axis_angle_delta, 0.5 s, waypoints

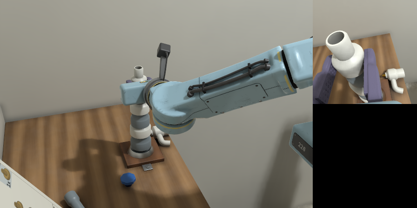R 619 -129 220, 0 -98 -20, -100 0 0, 37. Base. Camera 825 607 625, -25 -81 -52, -95 30 0

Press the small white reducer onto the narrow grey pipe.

position: -0.1 0.0 0.2; rotation: -0.46 -0.88 0.11 0.3; gripper: 4.8
base: 0.0 0.0 0.0
